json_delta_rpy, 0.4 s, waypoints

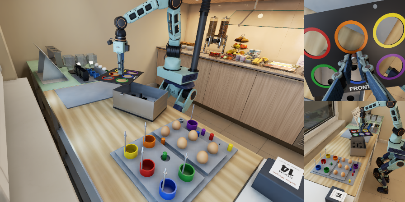R 498 -22 200, 1 0 -100, -76 -65 -1, 15. Base. Camera 1002 846 491, -60 -66 -45, -76 65 7

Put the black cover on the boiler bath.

{"arm": {"position": {"x": -0.3, "y": 45.2, "z": 6.4}, "rotation": {"roll": -0.2, "pitch": 0.2, "yaw": 25.9}, "grip": 0.00}, "base": {"forward": 0.0, "left": 0.2, "turn_left": 0.0}}
